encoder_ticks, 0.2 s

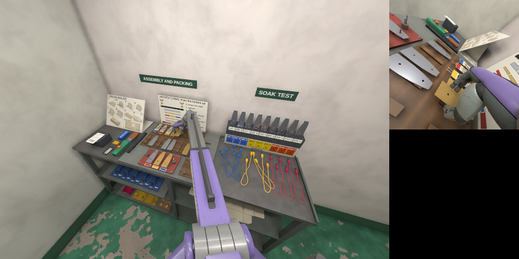R joints 35 85 309 37 -71 -73, 791 -376 863, 3 1 -100, 86 50 3, 39, tips 15 19 122, 24 74 123, 7 74 123, -8 31 76, -18 32 68. Torso joints 626. Base. Camera 21 112 1618, 59 -52 -62, -66 -75 0
2442,3019,309,2465,1243,1218,39,15,19,122,24,74,123,7,74,123,-8,31,76,-18,32,68,626,0,0,2048

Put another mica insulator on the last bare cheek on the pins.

2412,3022,269,2458,1263,1243,36,15,22,122,24,73,123,7,72,123,-9,31,75,-18,32,69,626,0,0,2048
